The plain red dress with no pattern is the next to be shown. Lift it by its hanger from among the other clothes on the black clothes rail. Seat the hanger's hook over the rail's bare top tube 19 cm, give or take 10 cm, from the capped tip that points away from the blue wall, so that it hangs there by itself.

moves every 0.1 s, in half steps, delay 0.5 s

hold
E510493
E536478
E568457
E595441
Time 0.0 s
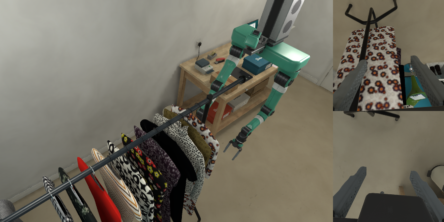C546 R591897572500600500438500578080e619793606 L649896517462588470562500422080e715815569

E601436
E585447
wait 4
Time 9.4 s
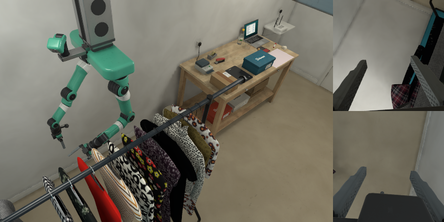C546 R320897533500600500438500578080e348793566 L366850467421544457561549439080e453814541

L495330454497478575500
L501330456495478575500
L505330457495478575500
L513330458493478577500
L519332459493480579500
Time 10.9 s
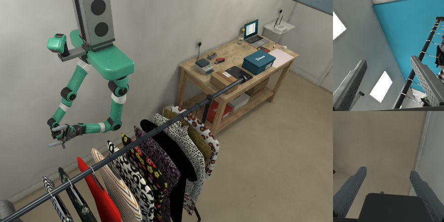C546 R320897533500600500438500578080e348793566 L369752440476438425468578446080e430813520

L582470442525482578500
L584486444525482578500
L586502443527482577500
L588518447527482575500
L589530451525482576500
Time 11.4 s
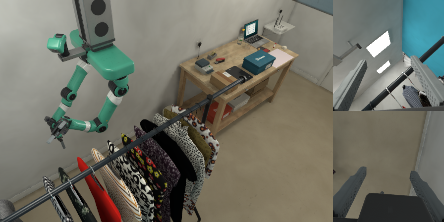C546 R320897533500600500438500578080e348793566 L383733430521445419439557445080e410803507

L584540458523482572500
L576542463520482566500
L561538469516484552500
L546530476513488541500
L526518485509494525500
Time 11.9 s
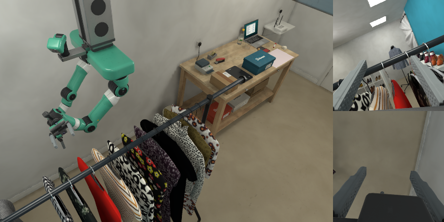C546 R320897533500600500438500578080e348793566 L400730418553480418423529443080e397788494

hold
hold
hold
hold
L509508491500500500465
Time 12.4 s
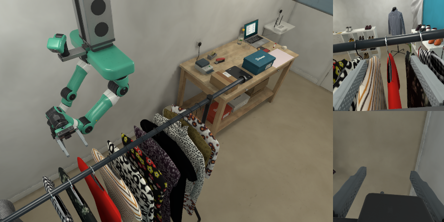C546 R320897533500600500438500578080e348793567 L414738411563515424423503437080e398777483

L520518480
L535536459500498500500
L548550444
L558562433
L564564426
L562556428
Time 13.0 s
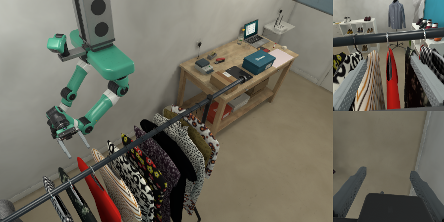C546 R320897533500600500438500578080e348793566 L416739410563521425423500436080e398775481

L558544433
L549532442
L544522450
L535516457
L530510464
